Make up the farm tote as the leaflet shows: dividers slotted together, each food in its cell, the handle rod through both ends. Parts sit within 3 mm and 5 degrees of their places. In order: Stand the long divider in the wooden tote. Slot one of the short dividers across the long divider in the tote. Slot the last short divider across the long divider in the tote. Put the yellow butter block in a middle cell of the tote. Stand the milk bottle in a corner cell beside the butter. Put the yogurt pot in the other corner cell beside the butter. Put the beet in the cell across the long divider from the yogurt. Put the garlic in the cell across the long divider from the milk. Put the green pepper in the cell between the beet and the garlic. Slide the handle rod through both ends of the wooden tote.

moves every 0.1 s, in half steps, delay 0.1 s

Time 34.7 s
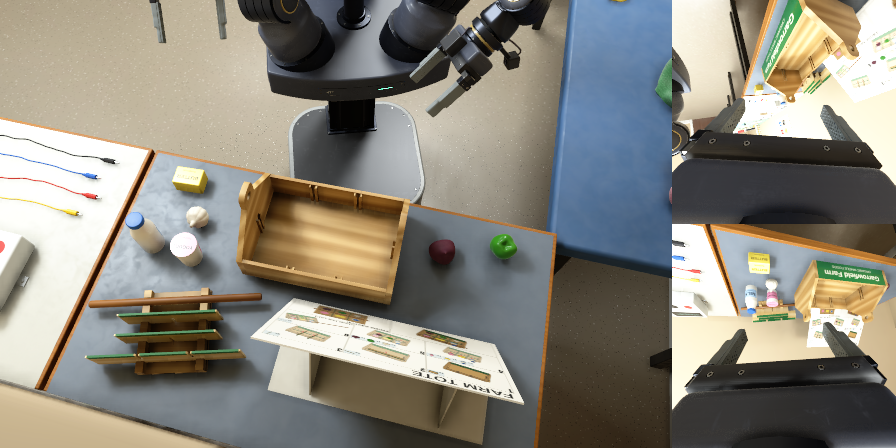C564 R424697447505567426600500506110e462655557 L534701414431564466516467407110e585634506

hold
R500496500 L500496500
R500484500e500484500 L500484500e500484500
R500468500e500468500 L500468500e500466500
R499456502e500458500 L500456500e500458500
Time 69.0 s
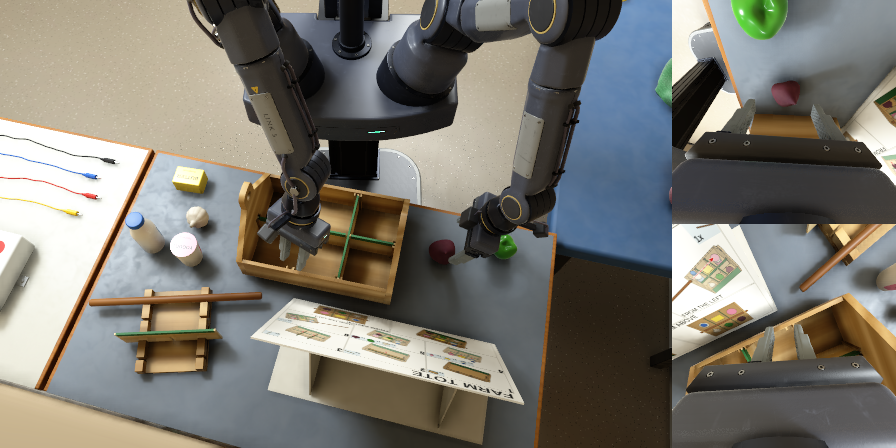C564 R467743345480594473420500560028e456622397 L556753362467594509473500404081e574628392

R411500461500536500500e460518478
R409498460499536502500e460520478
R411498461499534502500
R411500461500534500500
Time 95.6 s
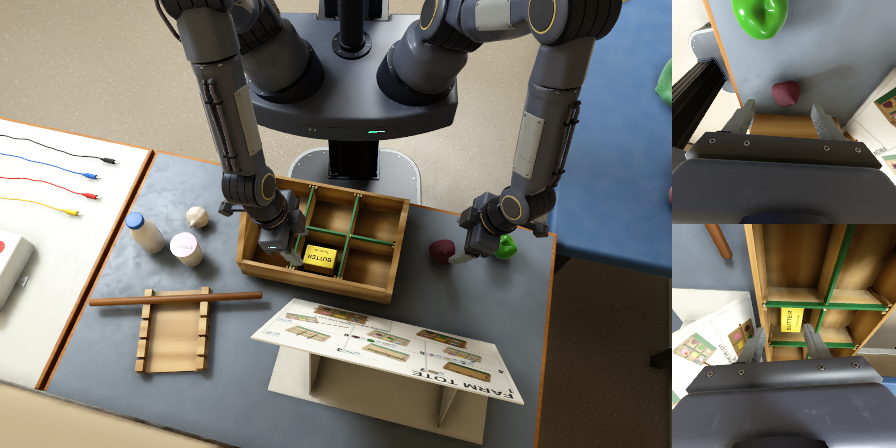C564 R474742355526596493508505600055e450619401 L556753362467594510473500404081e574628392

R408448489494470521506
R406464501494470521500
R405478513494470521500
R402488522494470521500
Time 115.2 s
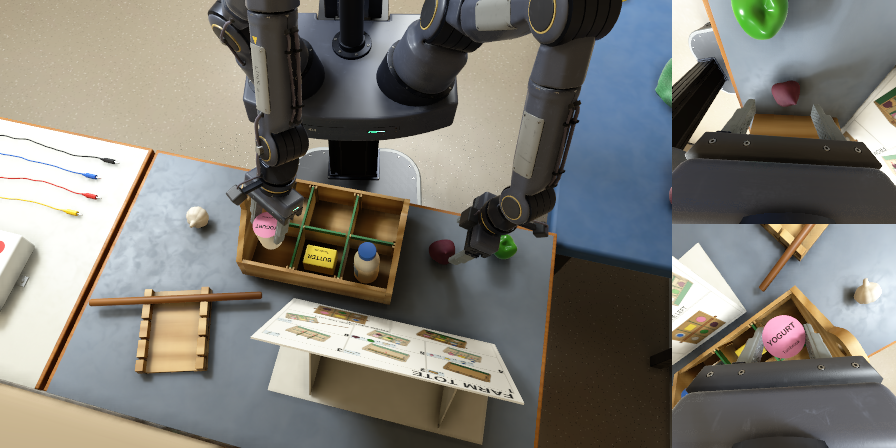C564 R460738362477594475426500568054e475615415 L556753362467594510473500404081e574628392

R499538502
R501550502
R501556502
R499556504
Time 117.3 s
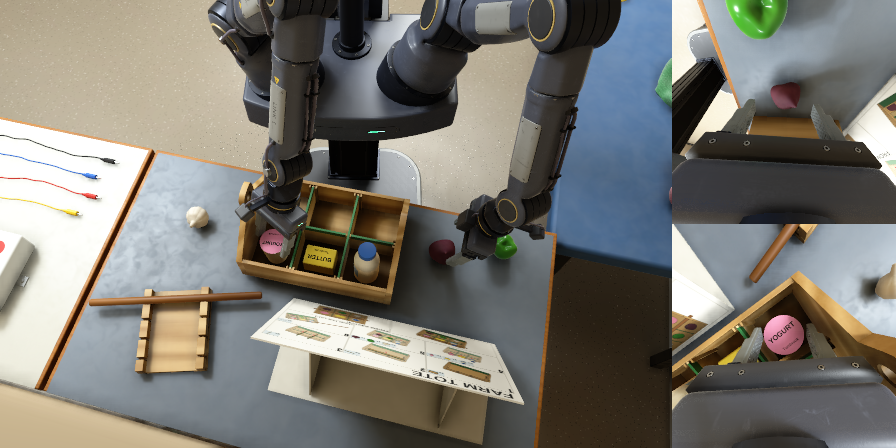C564 R460752362477594475426500568062e485626404 L554757362467594510473500404081e574629390

R498400501e435432569 L476552506
R498396501e429438574 L482542505
R499394502e431448574 L487524503
R497394503499498502512e430456572 L493514502500500500497
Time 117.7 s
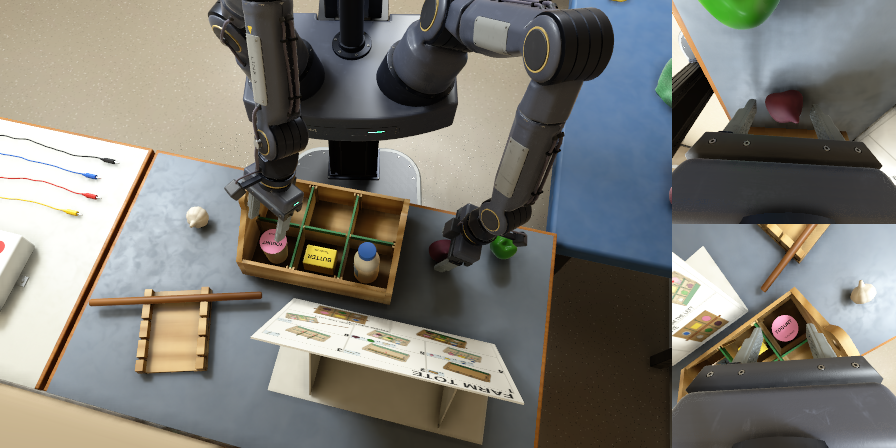C564 R460730362477594475426500568062e472612419 L550768363467594509474500403078e574637383

R485414508502492501500e431468560
R473436513502486501500e428478548 L499500502499500502497
R457464521504476499500e426486535
R444486528506468500500e421494530 L499498502500500500497
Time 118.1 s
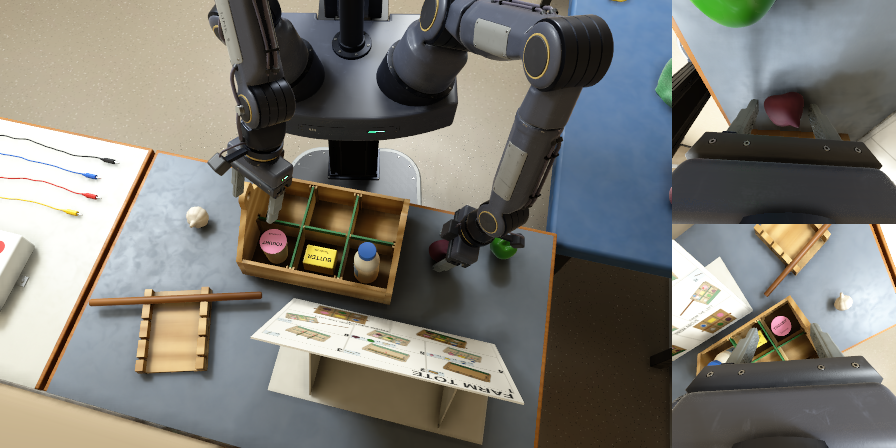C564 R456714364479594474421500561074e456604433 L549769363466594509474500403072e575639382

R438498530508464500500
R436502530508462500500 L498498501500500500497
R439504531508462500500 L499498502
R444512530506464500500 L499500502500500500497
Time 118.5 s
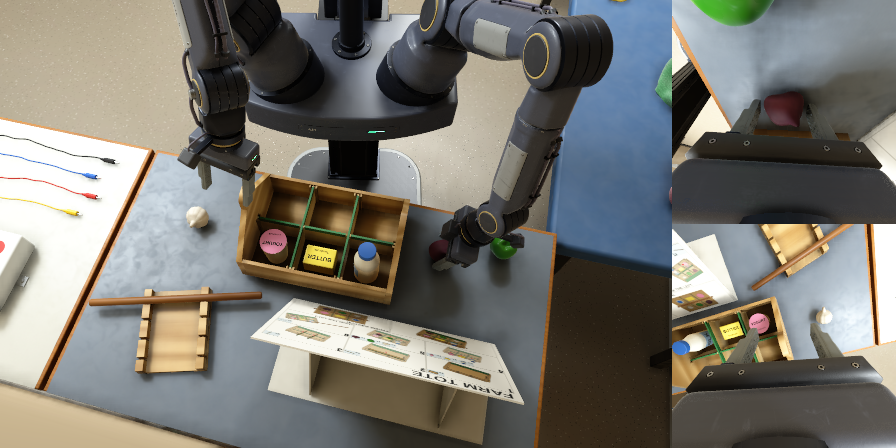C564 R443713370487596475407497537074e439603440 L549769363467594509474500403066e575639382

R453526526506466500500
R461536520506468500500 L500498500498500499497
R473532515506474502500 L502498501
R483522510504482501500 L501498502500500500497
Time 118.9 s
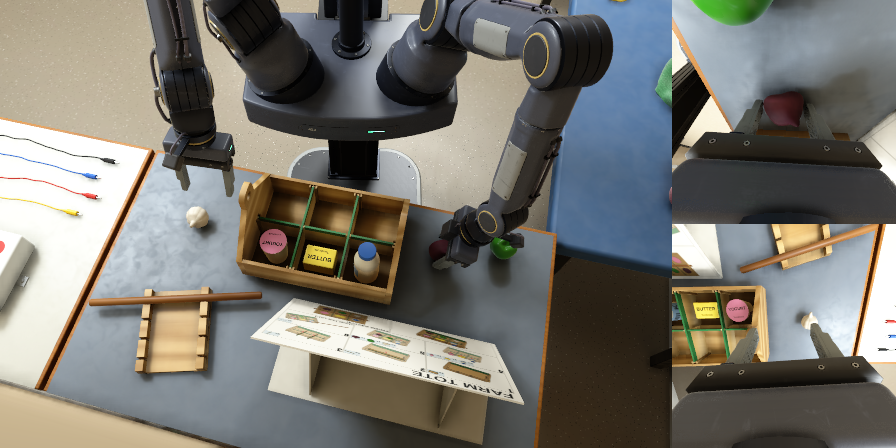C564 R433719375493597477401496513074e431605442 L549769363467594508474499403060e575639382

R492510506
L499500502500500500497
hold
R501500502 L499498502500500500497
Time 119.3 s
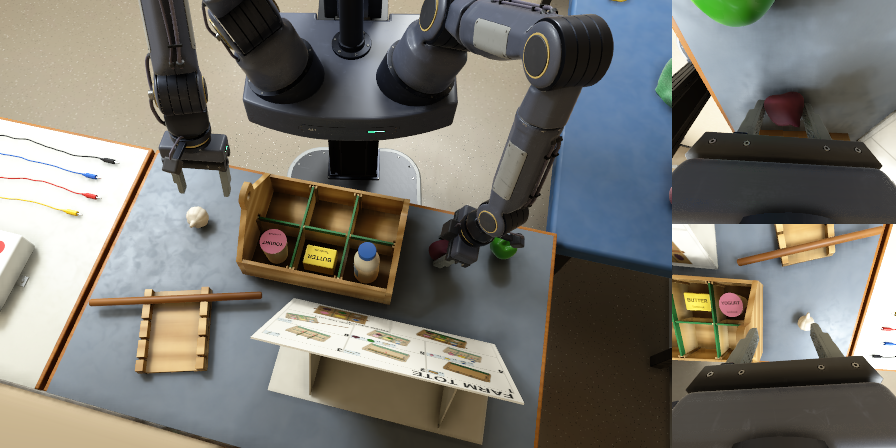C564 R432722376494597478400496507074e431605440 L549769363467594509474500403054e575639382

hold
hold
hold
R495506505500494500500 L499490502
R487518509502486501500 L499476502
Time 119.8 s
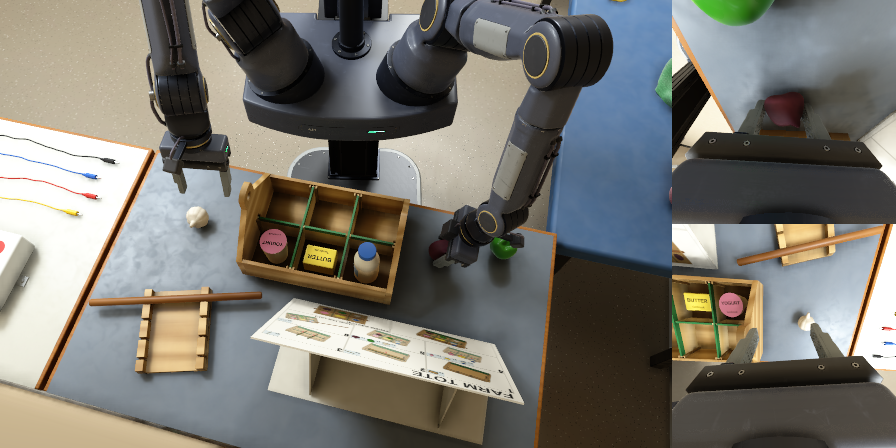C564 R432722376494597478400496507074e431605439 L549769363467594509474500403053e575639382

R477532514504478499500 L495450503
R470544517506472500500 L491428504
R465550519506468500500 L484410506
R465552519506464500500 L479400509500498500500
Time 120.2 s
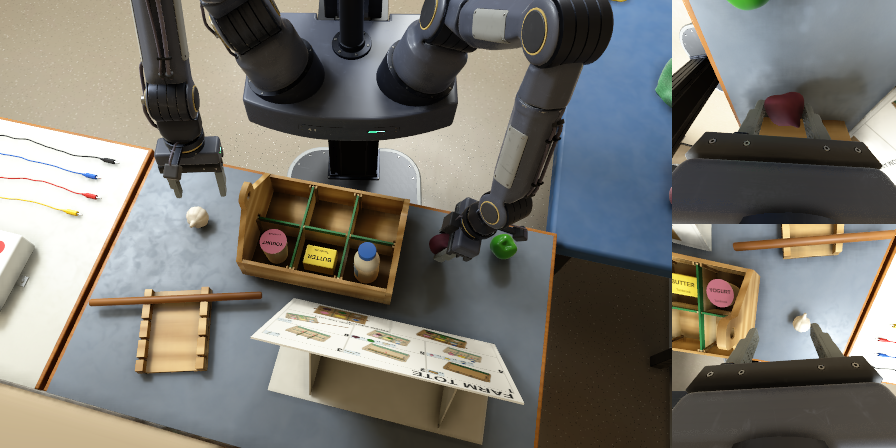C564 R427729378498598481400496492074e430606434 L548759363467594508474499403053e572631388

R465552521506464500500 L477394508
R465550521508464500500 L477394508
R465552519508466500500 L477394508
R468548516506470500500 L474400511
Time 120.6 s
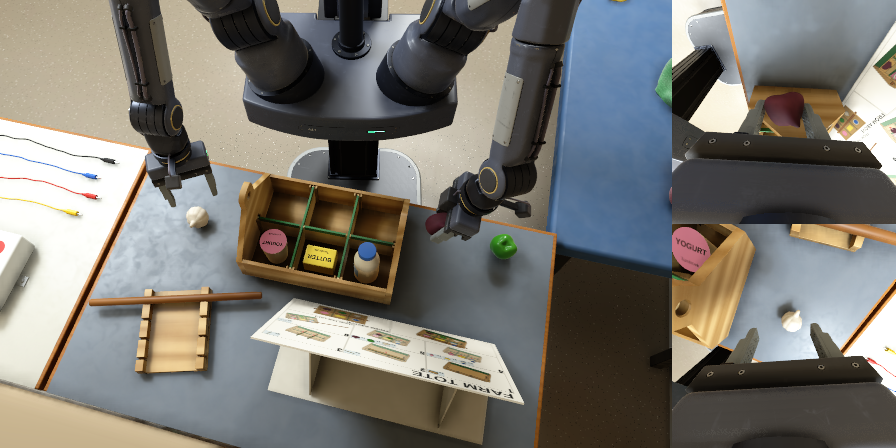C564 R420740382503599487406498465074e422612424 L543736365467594508475499403053e568616404

R477540514504476499500 L461416514
R487530509502486501500 L445438518500498500500
R495520505500494500500 L425464523
R499512502 L409486528
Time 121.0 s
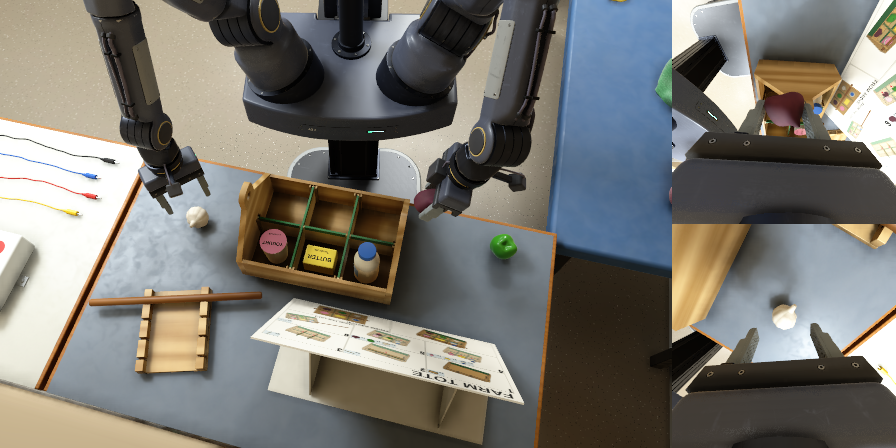C564 R415750385505599491414500449074e415618418 L535718367467594508475499403053e566609418

L400496530
L398498530
L400498530
L400500532499498502500
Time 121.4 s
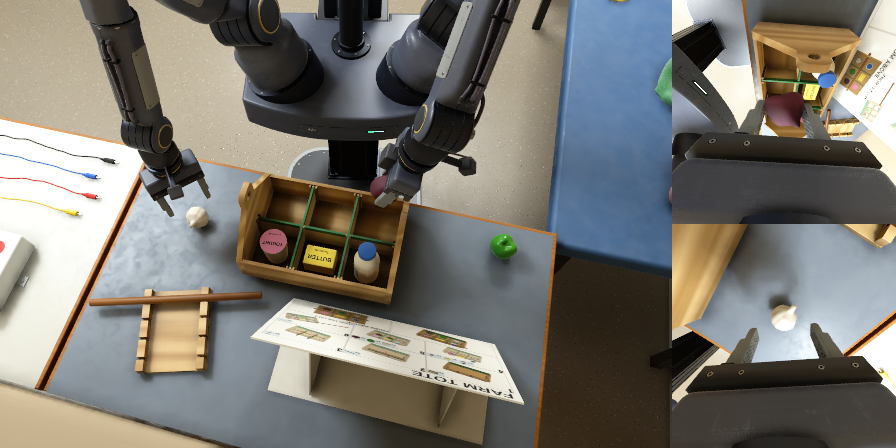C564 R414751385505599491414500449074e414619417 L511716374467594508476499403053e557607419

L402506531
R501498502 L406516530
L414536526
L423554524
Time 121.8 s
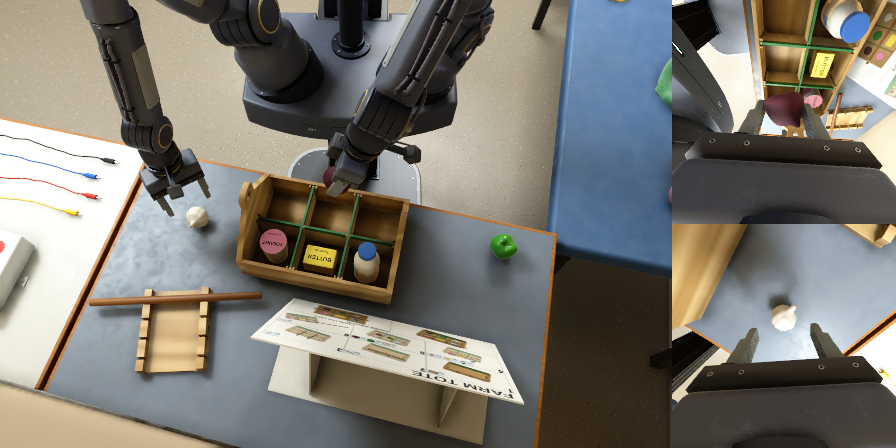C564 R414751385505599491414500449074e414619417 L492718380467594507477499403053e548608418

L430566522500498500500
L431574522
L434574521
L441570519
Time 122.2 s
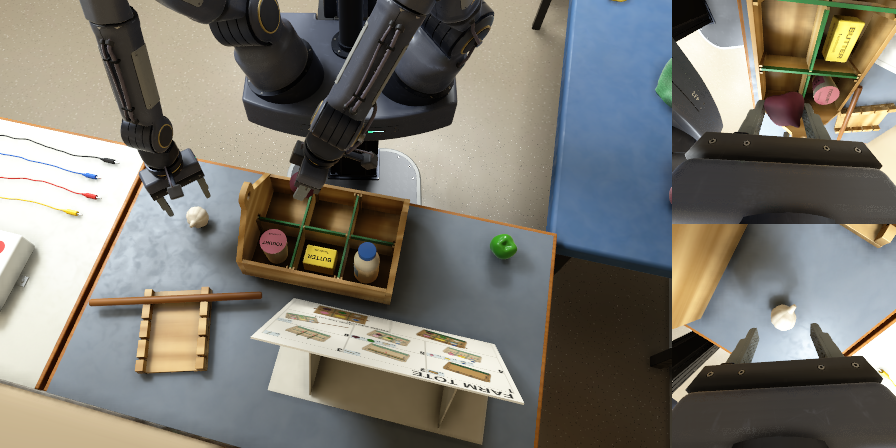C564 R414751385505599491414500449074e414619417 L475732385467594507478500403053e531614410

L459554511
L477540508
L491524504
L499512502
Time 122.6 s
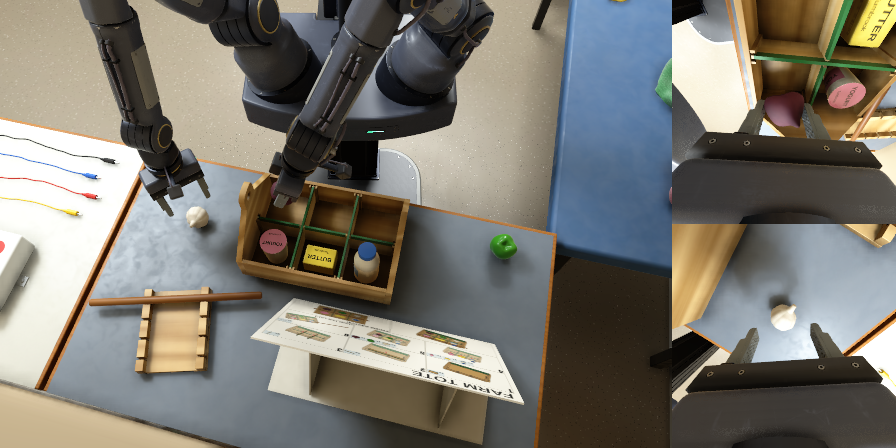C564 R414751385505599491414500449074e414619417 L465745388467594507477500403053e519622404

hold
hold
L502498501
hold
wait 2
